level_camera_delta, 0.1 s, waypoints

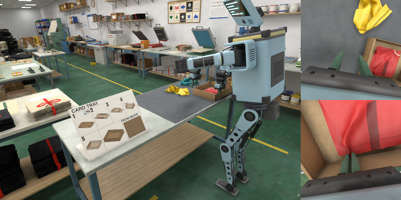R 595 650 1538, 0 100 0, 76 0 65, 6. L 357 531 1520, -7 98 21, 77 -8 63, 44. Base. Camera 1474, -2 40 92, 100 5 0

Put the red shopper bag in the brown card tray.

R500499500501500499502 L500500499 B500500500
